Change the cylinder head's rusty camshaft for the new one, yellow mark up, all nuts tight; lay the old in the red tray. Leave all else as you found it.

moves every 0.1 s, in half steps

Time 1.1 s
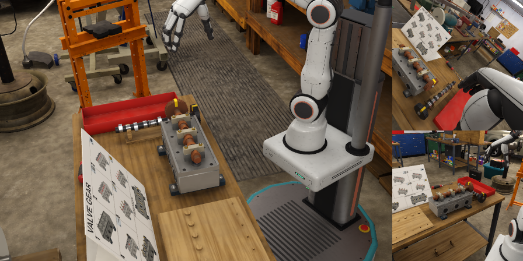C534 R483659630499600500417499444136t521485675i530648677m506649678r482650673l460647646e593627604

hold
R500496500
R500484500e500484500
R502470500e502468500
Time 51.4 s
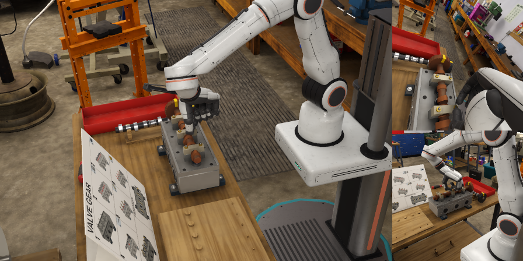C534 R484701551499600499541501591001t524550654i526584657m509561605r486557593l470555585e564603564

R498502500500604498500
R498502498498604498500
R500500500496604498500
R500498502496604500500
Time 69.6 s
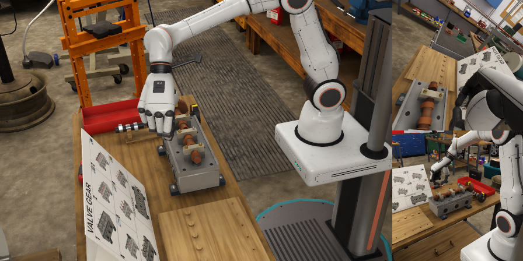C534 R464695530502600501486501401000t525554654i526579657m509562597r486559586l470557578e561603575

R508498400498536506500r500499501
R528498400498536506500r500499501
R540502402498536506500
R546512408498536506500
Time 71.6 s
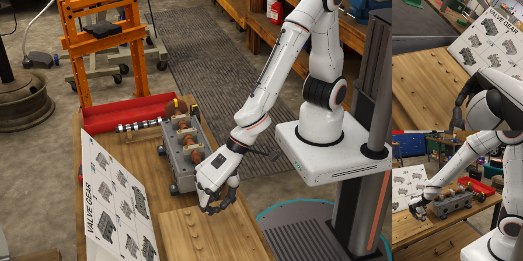C534 R501733488500600500415500447000t525554654i526579657m509562599r486558588l470556580e579599564

R504526502
R500518502
R500512502
hold
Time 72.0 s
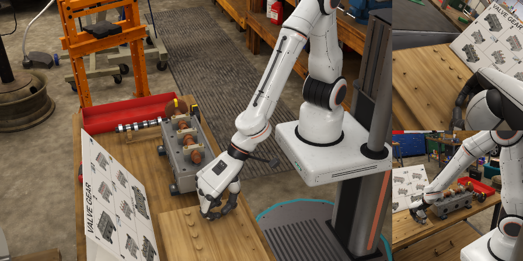C534 R501737488500600500415500447000t525554654i526579657m509562599r486558588l470556580e577600562

hold
hold
hold
hold
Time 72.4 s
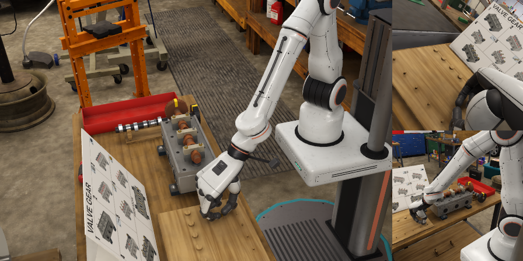C534 R501738488500600500415500447000t525554654i526579657m509562599r486558588l470556580e577600562

R498498504
hold
hold
hold
R500494502t500501500i500499500
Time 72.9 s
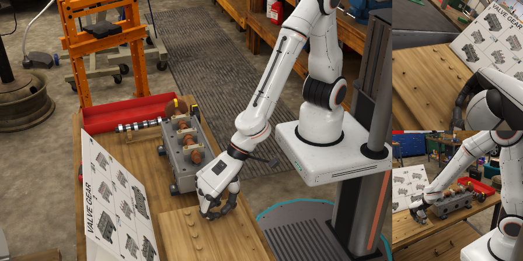C534 R501738488500600500415500447000t525554654i526579657m509562599r486558588l470556580e576600562

R500490502500502500500t500501500i500499500
R500482502t500499500i500501500
R500476502500504500500t500498500i500502500
R500464506500516500500t500497500i500503500
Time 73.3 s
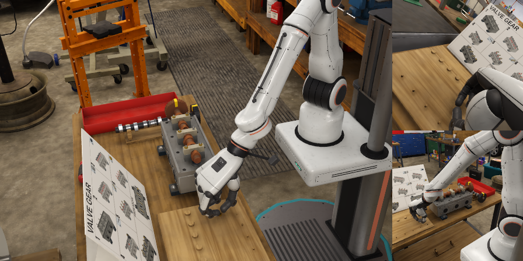C534 R500734488500600500414500449000t524553655i526580657m509562599r486558588l470556580e578599564

R498452512500532500500t500497500i499505500m500500503r500500503l500500502
R496442518500550500500i499503499
R494442520500566500500m499500503r500500503l500500502
R492444520502572500500m499500503r500500503l501500502
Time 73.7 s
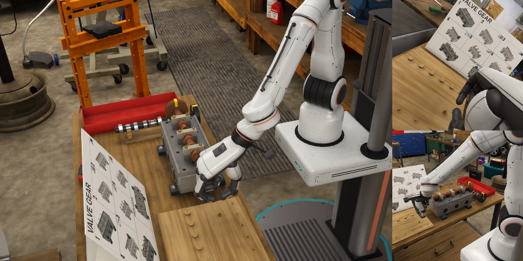C534 R500723491500600499402500483001t524550655i525584657m509562602r486558591l469556582e584598568

R492444522502572500500l501500502
R492444522502574498500m500500502
R490442522502576498500m500500502l500500501
R490442522504576498500
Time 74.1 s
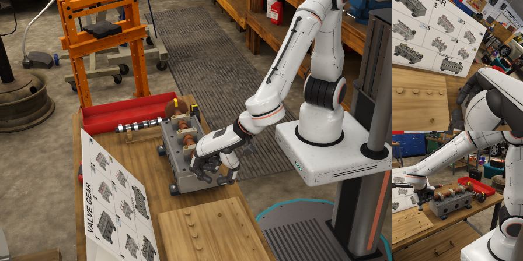C534 R498710496500600498407501538001t524550655i525584657m509562605r486558593l470556584e583598565

R490440524504576498500m500500501
R490442524504578498500
R488446526502584500500
R480460538502590498500
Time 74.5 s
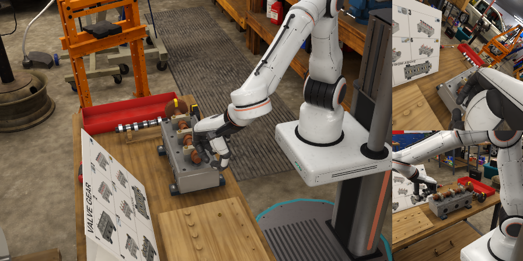C534 R496698501499600498445501583001t524550655i525584657m509562605r486558593l470556584e577601556

R474476552502598498500
R468490564502602498500i501500500m499500500
R466498568502604498500
R464502570502606498500
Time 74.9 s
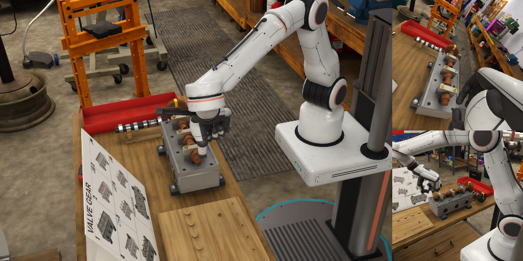C534 R490694513499600498518502598001t524550655i526584657m508562605r486558593l470556584e563607550

R462502570502606498500i499500500m501500500
R462502570502604498500m501500500
R462502574500606498500
R464502574500606498500
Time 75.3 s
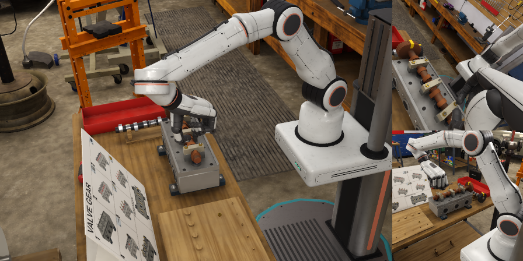C534 R482695527499600499583501556001t524550655i525584657m509562605r486558593l470556584e547614554

R464500574500606500500
R464500574500604500500
R464502574500602500500
R472516560498582502500
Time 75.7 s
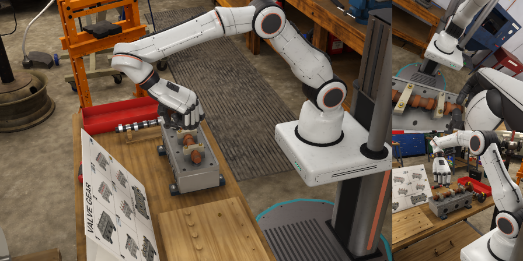C534 R473695542501600501598500480001t524550655i525584657m509562605r486558593l470556584e539616566

R484530540498554502500
R492532520498528502500
R498526508
R502516502
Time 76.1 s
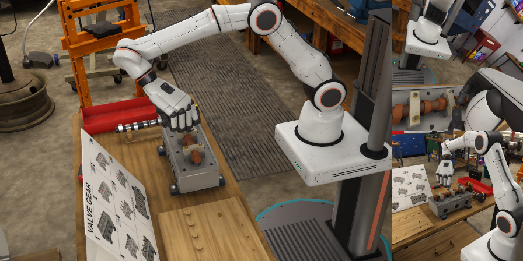C534 R471701547501600499590499456001t524550655i525584657m509561605r486558593l470556584e538616571

hold
hold
hold
hold
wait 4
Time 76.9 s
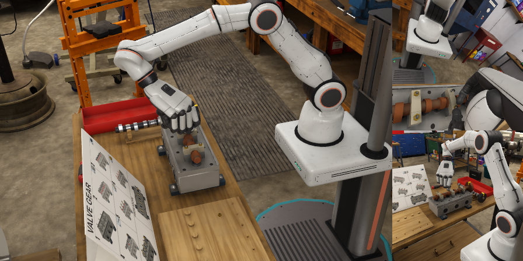C534 R471702547500600499590500456001t524550655i525584657m509561605r486558593l470556584e538616571

R502498502500498500500t500505500i501495500
hold
R502500500500494500500i501495500
R504500500502488500500t500503500i500495500
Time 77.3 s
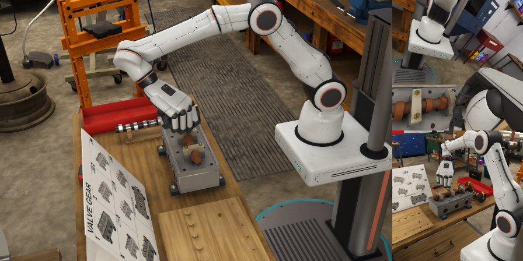C534 R471702547500600499592500460000t524554655i526580657m509561605r486558593l470556584e538616571

R504498500502482500500t500498500i500495500
R502498500500474500500t500501499i500498499
R502500500500448500500t501506496i501495496m500500496r500500497l501500497
R502500502500420500500t501504498i501497497m500499495r500500496
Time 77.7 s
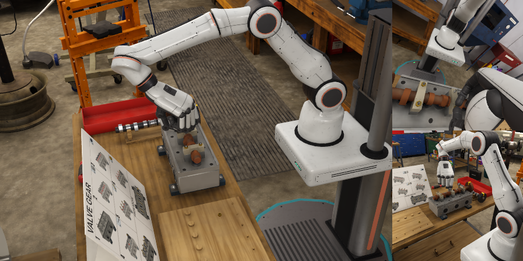C534 R471702547499600499600501490000t525554655i526578657m509562603r486558592l470556583e537617568

R504500500502406500500t501505498i501495497m500500495r500500496l501501496
R504500500502398500500m500500496r500500496l500501497
R504500502504394500500t500506498m500501497r500501496l500501497
R504500502504394500500i501493497m500501496l500501497
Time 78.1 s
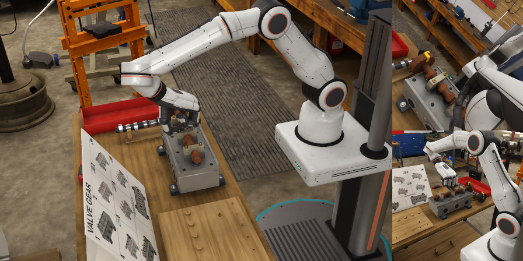C534 R472702547499600498584502555000t525554655i526579657m509562598r486558588l470557579e542615560

R504500502504396500500t500507497r500501497
R504500502502396500500t501507497i502492497m500501497r499501497l500501498
R502502502502396500500
R502502502502398500500t501508496i501491496m500500497r500501497l500500498
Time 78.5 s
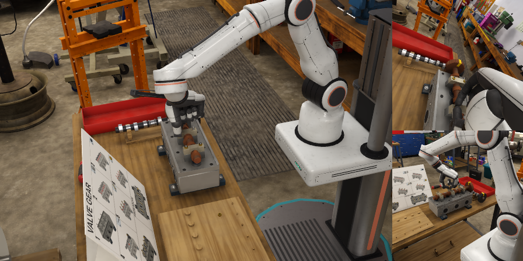C534 R473702548500600499510501600000t524554655i527579657m509563594r486559584l469558576e558606561

R502500502502400502500
R500500502500404502500t501509495i501490495m500500497r500501497l501500498
R500500502500408500500
R500500502500412502500t502510495i502489495m500501498r499502498l500501498
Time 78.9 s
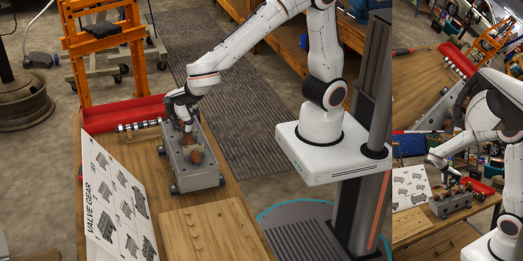C534 R472702549501600500442501581000t524554655i526579657m509563591r486560581l469558574e576599570

R500500502500412502500
R498500502500416502500
R498500502498424502500m500500499r500500499
R498500502498434502500
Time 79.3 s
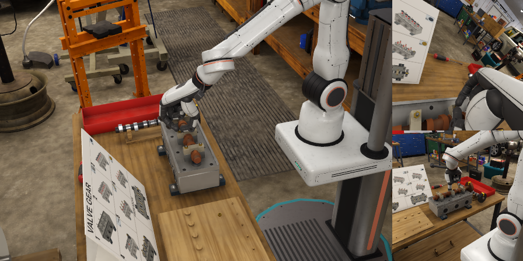C534 R472702549501600500406501533000t524554655i526578657m510564590r485561580l469559573e591597578

R498500500498442502500
R500500500498450502500
R500500500498456502500
R500502500500462502500
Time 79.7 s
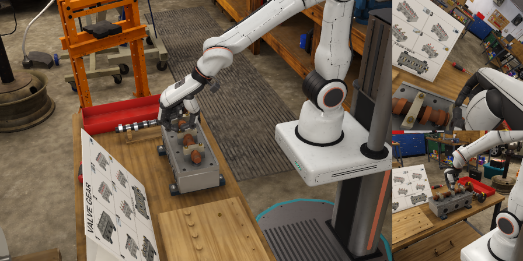C534 R471702549501600500400501499000t524554655i526578657m510564590r486561580l469559573e595597579

R500502500500466502500
R500502500500466500500
R500502500498468500500
R500502500498468500500
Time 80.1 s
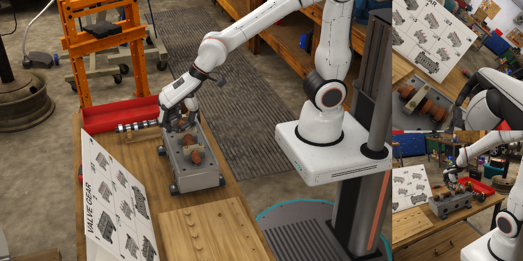C534 R471702549500600500404500471000t524554655i526578657m510564590r486561580l469559573e595597579

R500502500500466500500
R500502498500462500500
R500502500498458498500
R500502500498454498500
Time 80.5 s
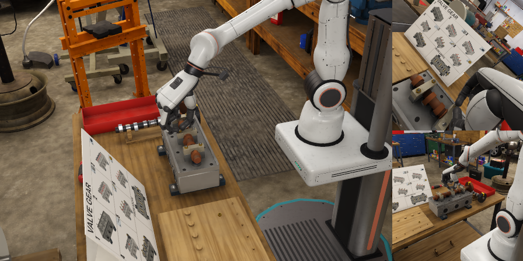C534 R471702549500600500418500443000t524554655i526578657m510564590r486561580l469559573e590597579

R500502498498448500500
R500502498498442500500
R502502500500432498500
R502502500500422498500t502512494m500501499r500501499
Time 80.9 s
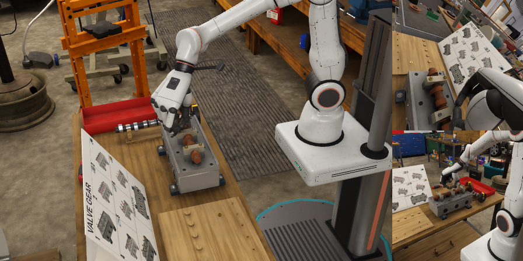C534 R470702548498600501453500412000t524554655i526578657m510564590r486561580l469559573e580598579

R502504498500412496500
R502504498500410496500
R502504498500408496500
R502504498500406496500
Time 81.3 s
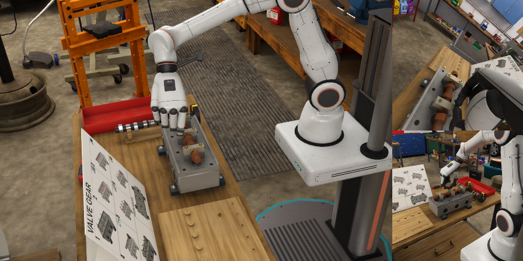C534 R470702548497600500521500402000t524554655i526578657m510564589r486561579l469559573e560603579

R502504500500434494500
R502504500502474494500
hold
hold
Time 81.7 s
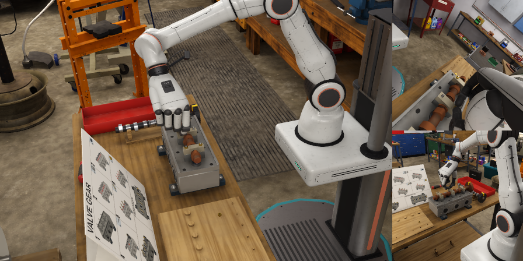C534 R470702548499600499541500409000t525553655i526578657m510564589r486561579l469559573e551607578

R502498500500500500500
hold
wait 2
R502498500500500500500
hold
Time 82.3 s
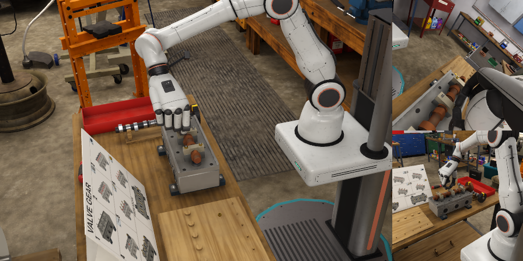C534 R470702547498600498542499409000t525553655i526578657m510564589r486561579l469559573e551607578

hold
hold
R502502500502510496500t501510495i501492496
R502502502504524496500t501504498i501497499
R502502504502554498500t500499500i500501500
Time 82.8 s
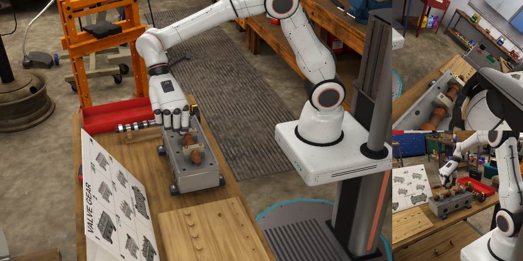C534 R470702547499600499537499407000t525553655i526578657m510564589r486561579l469559573e552607578

R504502504500582500500
R504498506500594502500t500498500i499502500
R504496506500594502500t500497500i499503500
R506496504500588502500t500495500i499505500
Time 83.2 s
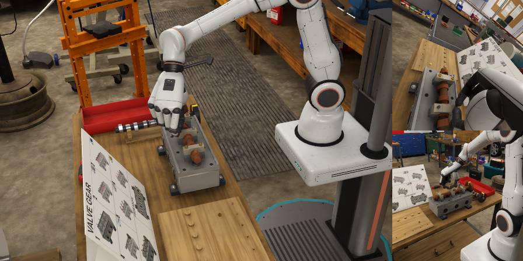C534 R470702548501600500470500405000t525551655i526580657m510564589r486561579l469559573e570600579

R506496502500580504500t500498500m500499505r500498503l501498503
R504496502502570504500m500497510r500496505l501497504
R504496502502560504500m500497510r500497509l501498507
R502498502502554504500m499497507r500500506l501499505
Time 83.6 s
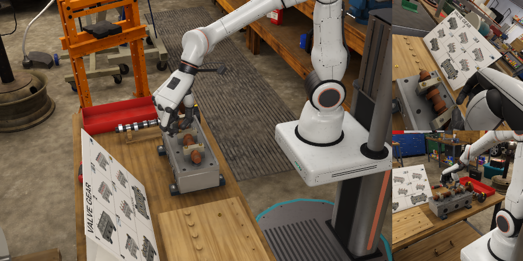C534 R471702549501600500425500434002t525549655i525584657m510561597r486558585l469556577e586597579

R504498500500548502500m499499505r500499504
R504498500500544502500r500500503l500500502
R502498502502540502500m500500503r500500503l500500502
R502498500502536502500m500501503r500500503l500500502
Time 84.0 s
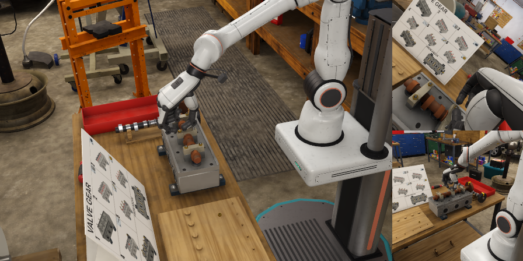C534 R471702549501600499407500463001t525549655i525584657m509560602r486558590l469556581e593597579

R502498500502534502500r500500503l501500502
R502498500502534500500l501500502
R502498502502534500500m500501502r500499502l501500502
R500498502502534500500
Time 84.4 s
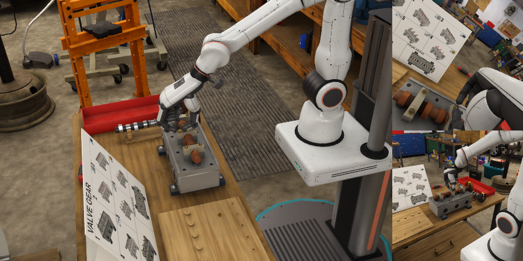C534 R471702549500600499401500488002t525549655i525584657m509561604r486558593l470556584e596597579

R502498502502538500500
R500496502502542500500
R500498500502546500500
R502498500502556500500
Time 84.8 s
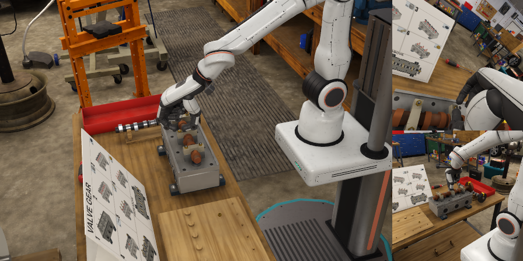C534 R472702549500600498402501520002t525549655i525584657m509561605r486557594l470556584e594597579

R504498500502566500500
R502498500504574500500
R502502498504580500500
R502502498502586500500
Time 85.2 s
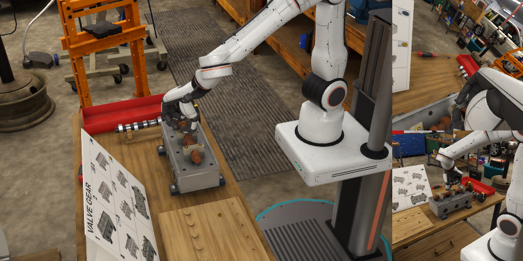C534 R472702549499600498427501568002t525549655i525584657m509561605r486557594l470556584e585597575

R502500498502590498500
R502500498502592496500
R500502498502596496500
R500502498502600498500
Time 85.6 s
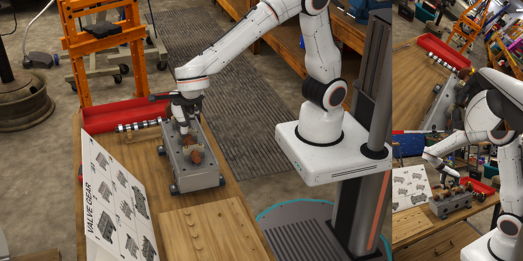C534 R473702548499600499488501599002t525549655i525584657m509561605r486557594l470556584e567602564

R500500498500602498500
R498500500500606498500
R498500500500606496500
R498500500498606496500
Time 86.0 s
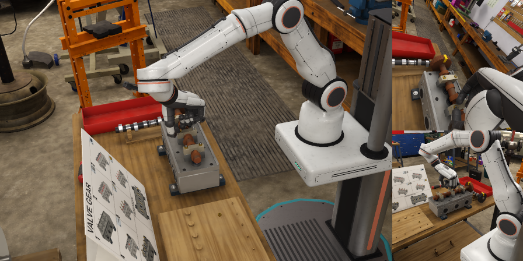C534 R472702547499600500562501578002t525549655i525584657m509561605r486557594l470556584e548612559

R498500502498606498500
R498500502498606500500
R500500502498602500500
R500500502498600500500
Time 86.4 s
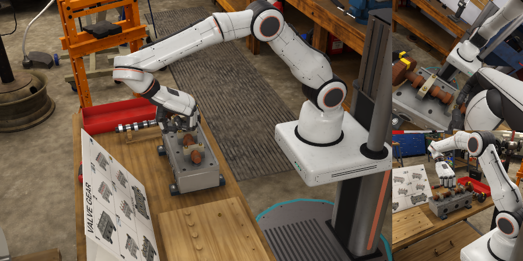C534 R472702547499600501599501511002t525549655i525584657m509561605r486557594l470556584e537618564

R500498504498598500500
R500498504496578500500
R500498502496538500500
hold
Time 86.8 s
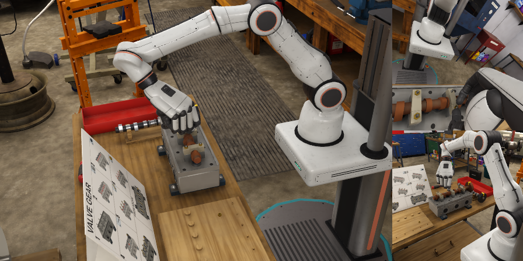C534 R471702547500600501591500459002t525549655i525584657m509561605r486557594l470556584e538616571

hold
R502498502498500502500
hold
hold
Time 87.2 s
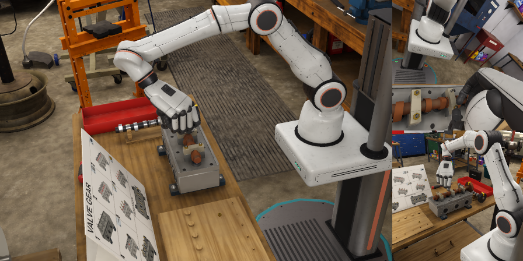C534 R471702547500600500591500458002t525549655i525584657m509561605r486557594l470556584e538616571

R502498502500498500500t500505500i501494500
R502498502500494500500
R502500502500488500500t500505500
R504498500500480500500t500504500i501494500
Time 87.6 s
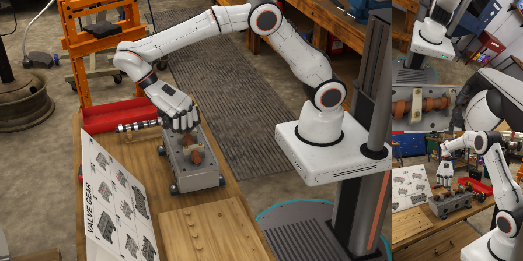C534 R471702547500600499593500463000t525553655i526579657m509561605r486557594l470556584e538616570

R504498500500468500500t500501499i500497499
R504500500500454500500t500503497i500496497m500501497r500501497l500500498
R502500500502434500500t500505497i500495497m500500496r500500496l500500497
R504500500502414500500m500500496r500500496l500500496
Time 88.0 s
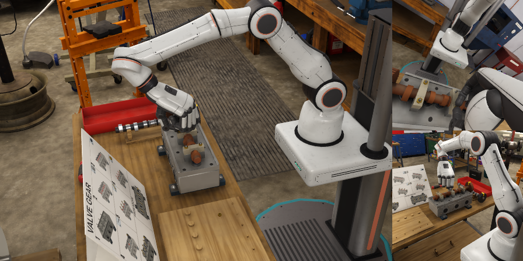C534 R472702547499600499600501498000t524553655i526578657m509562603r486557592l470556582e537618566

R504500500502402500500t500506498i501494498m500500496r500500496l501501497
R504500500502398500500t501507497i501493497m500500496l501501497
R504500500504396500500m500500496r500501497l500501497
R504502502504398500500t501508496i502492496m500500496r500501497
